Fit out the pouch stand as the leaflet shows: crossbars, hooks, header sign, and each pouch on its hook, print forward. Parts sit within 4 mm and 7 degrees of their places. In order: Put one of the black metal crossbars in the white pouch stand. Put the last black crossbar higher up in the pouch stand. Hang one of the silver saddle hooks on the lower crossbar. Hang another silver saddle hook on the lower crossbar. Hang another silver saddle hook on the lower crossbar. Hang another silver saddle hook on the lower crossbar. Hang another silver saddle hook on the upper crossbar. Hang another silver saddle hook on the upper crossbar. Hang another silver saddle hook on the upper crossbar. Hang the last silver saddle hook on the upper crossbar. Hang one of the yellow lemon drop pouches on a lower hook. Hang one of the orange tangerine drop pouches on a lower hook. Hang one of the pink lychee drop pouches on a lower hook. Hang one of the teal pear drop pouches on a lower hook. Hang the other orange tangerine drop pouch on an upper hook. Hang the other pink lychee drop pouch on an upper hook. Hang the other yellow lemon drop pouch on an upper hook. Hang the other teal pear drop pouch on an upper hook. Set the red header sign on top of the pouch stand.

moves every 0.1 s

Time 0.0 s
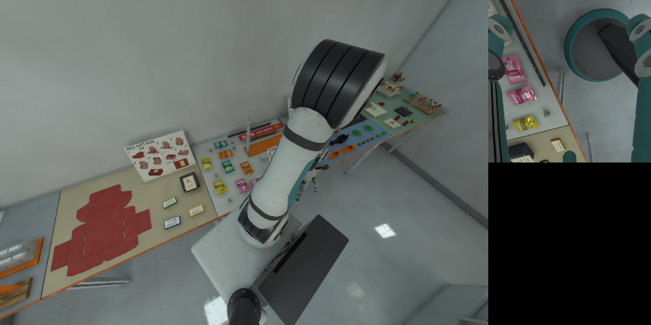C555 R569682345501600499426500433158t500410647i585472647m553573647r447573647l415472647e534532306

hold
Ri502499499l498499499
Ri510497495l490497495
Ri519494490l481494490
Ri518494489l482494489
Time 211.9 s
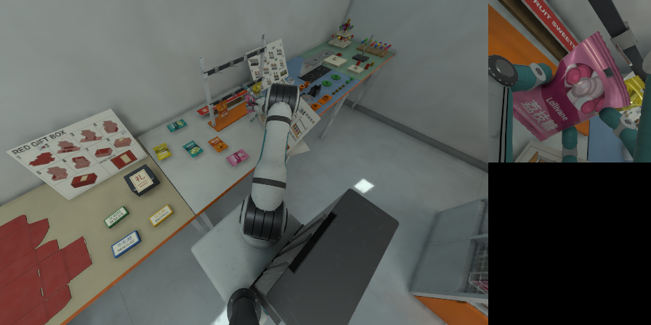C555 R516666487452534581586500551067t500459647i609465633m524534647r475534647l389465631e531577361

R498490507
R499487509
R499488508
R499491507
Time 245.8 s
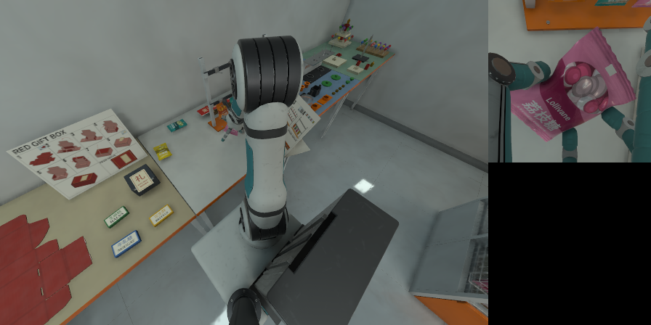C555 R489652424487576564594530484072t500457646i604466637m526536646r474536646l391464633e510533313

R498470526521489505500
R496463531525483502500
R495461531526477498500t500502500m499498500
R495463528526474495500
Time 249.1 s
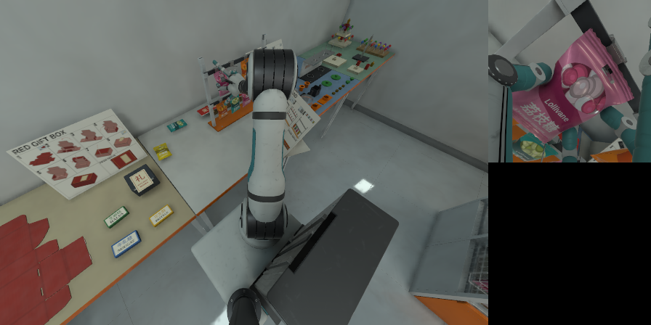C555 R475618465434524571573500568069t500458647i607465634m525534646r475535646l393465634e516545337

R495501503
hold
hold
R501498499
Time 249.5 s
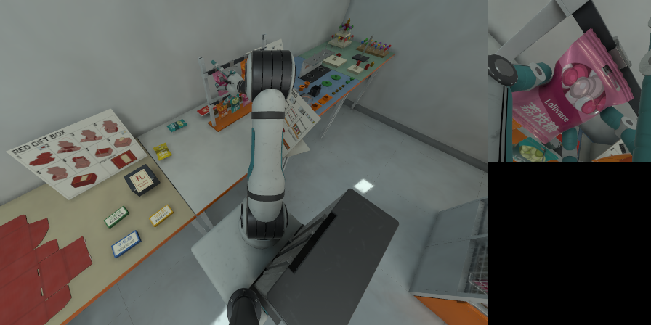C555 R474619466434524571573500568069t500458647i607465634m525534646r475535646l393465634e515546338

hold
hold
R500500499
R500502499i502499498l497499498
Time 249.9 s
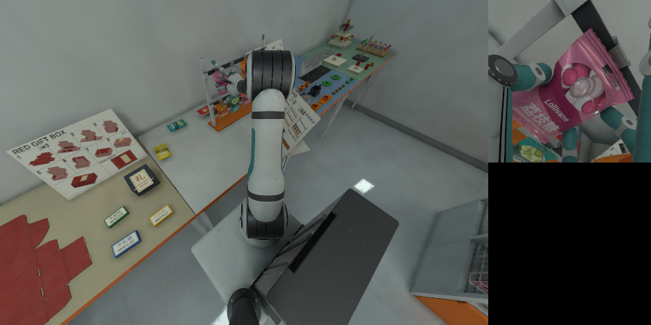C555 R474619466434524571573500568069t500458647i607465634m525534646r475535646l393465634e515546338

Rt500498500i505498496m501502500r499501500
Rt500492500m504506500r496505500l496499496
Rt500489500i506498495m506508500r494508500l496499496
Rt500491500m505507500r495507500
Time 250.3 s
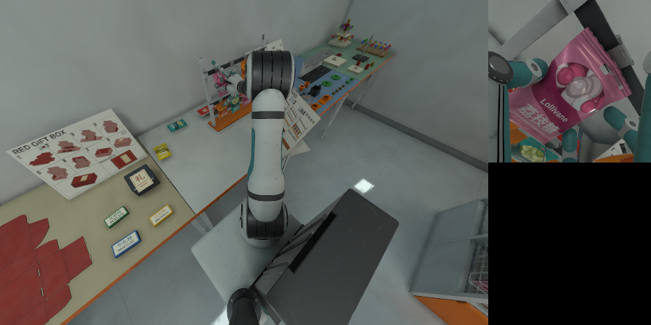C555 R474620466434524571573500568077t500453647i609464632m527538646r473537646l390464631e515546338

hold
hold
hold
R501499498r499501500
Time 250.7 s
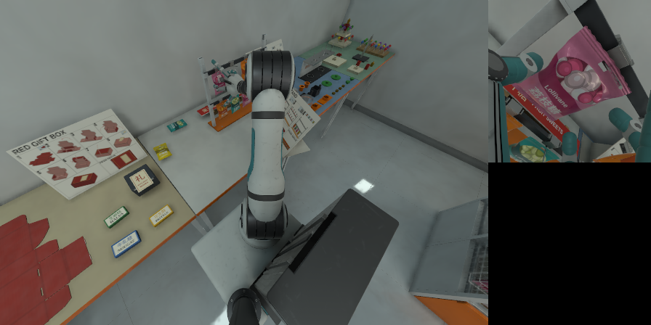C555 R474619466434524571573500568090t500446647i613463629m531543646r469543646l387463629e515546338

R504498495
R507496491t500499500m501501500r499501500
R512495482t500497500m502503500r498503500
R513495473499501498500t500497500
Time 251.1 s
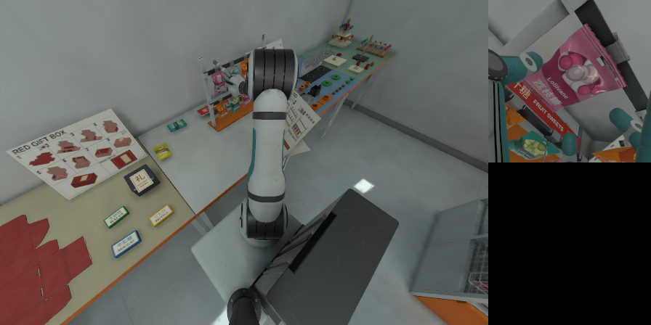C555 R476619464434524571573500568092t500446647i613463629m532544646r468544646l387463629e516544335

R495506467496506494500
R471520465492510490500
R454530467487513488500
R451532470483514487500
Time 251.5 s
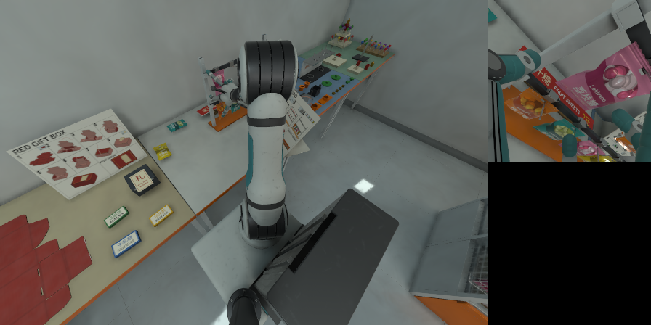C555 R470624451445536575580497560097t500443647i613463629m533546646r467546646l387463629e510537324

R449532474483511484500
R448531478485506479500
R447532481487502474500
R447532481488501473500
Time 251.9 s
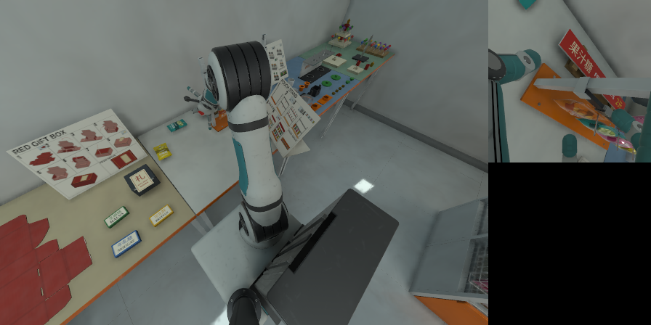C555 R446641440472568568585484551097t500443647i613463629m533546646r467546646l387463629e497538323

R447531481488503477500
R447531480486506482500
R448530479484508487500
R448530477483509491500
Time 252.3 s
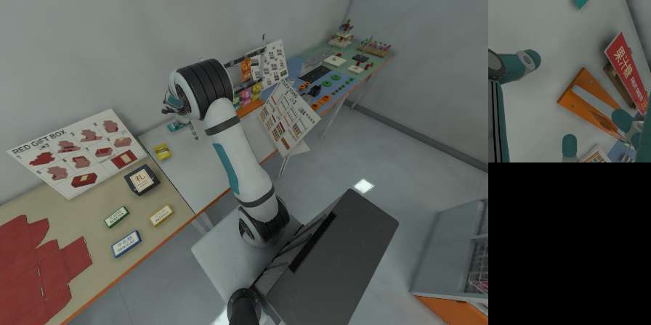C555 R426654433496583555582471550097t500443647i613463629m533546646r467546646l387463629e479549330

R449529477482508494500
R450530477481506496500
R450529477481503499500
R450529477482501501500
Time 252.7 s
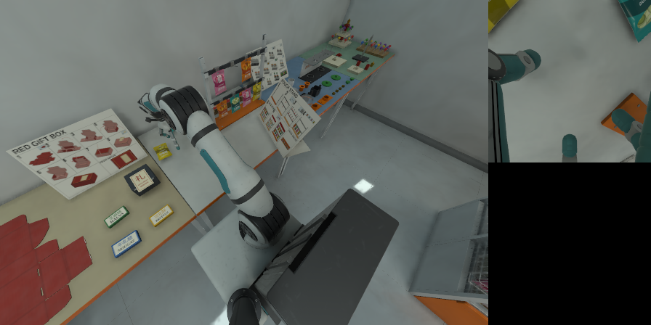C555 R402669420509596527585479549097t500443647i613463629m533546646r467546646l387463629e463569337

R451528477483499503500
R454528477484497505500
R462523481487496506500
R472516486491496506500
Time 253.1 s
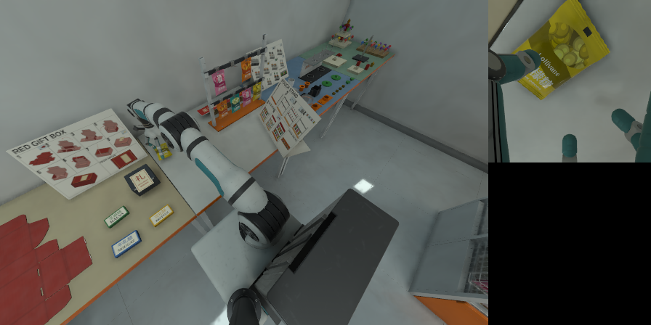C555 R383680411504600506584493554097t500443647i613463629m533546646r467546646l387463629e453592341

R485508492495497504500
R496502497
hold
hold
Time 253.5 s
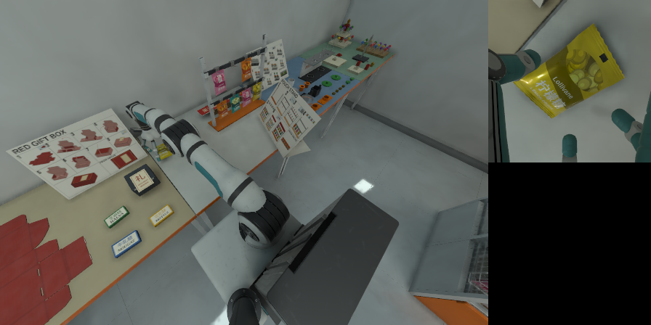C555 R377683408500600500582500557097t500443647i613463629m533546646r467546646l387463629e451597341

hold
hold
R502499501
hold
hold
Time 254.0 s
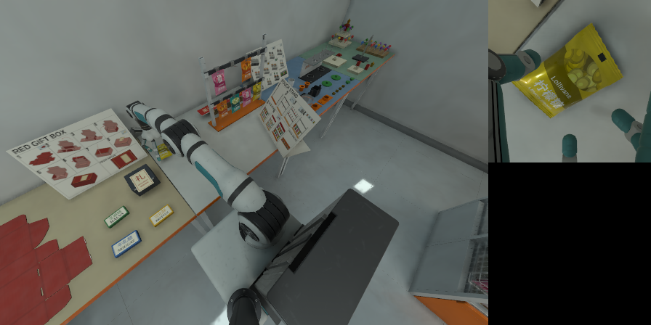C555 R377683408500600500582500557097t500443647i613463629m533546646r467546646l387463629e451597342

R502498500
hold
R502499500
R501503500
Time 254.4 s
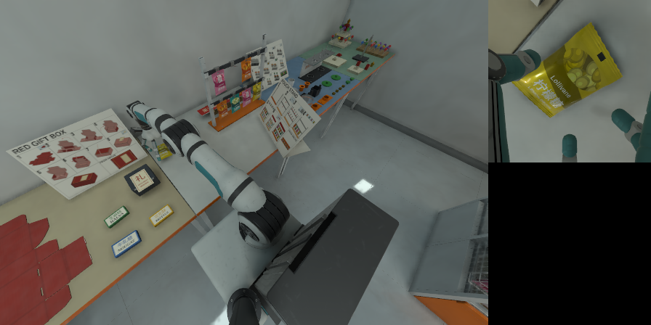C555 R377683408500600500582500557097t500443647i613463629m533546646r467546646l387463629e451597342

R501507500
R501513500
R501517500
R501518500
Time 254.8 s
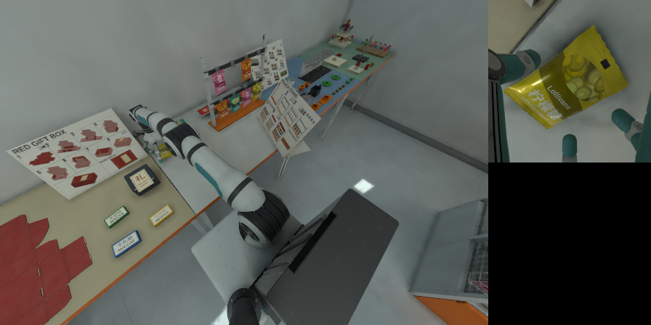C555 R377690408500600500582500557097t500443647i613463629m533546646r467546646l387463629e451601342

R501514500
R502510499
R502506500t500501500m499499500r501499500
Rt500505500m497496500r503496500
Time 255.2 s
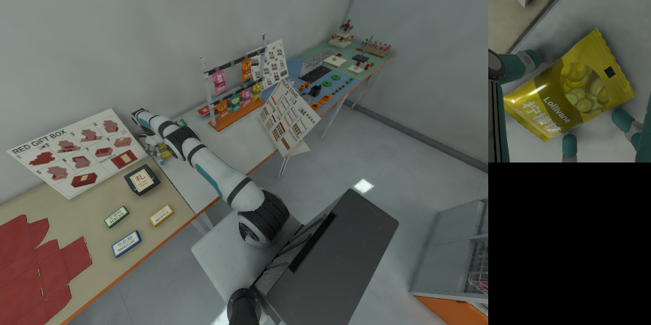C555 R377694409500600500582500557097t500443647i613463629m533546646r467546646l387463629e450605342

Rt500508500m495493500r505493500
R501499499t500510500m494492500r506492500
Rt500501500m500499500r500499500
Rt500503499i498501502m499498500r501498500l503501503
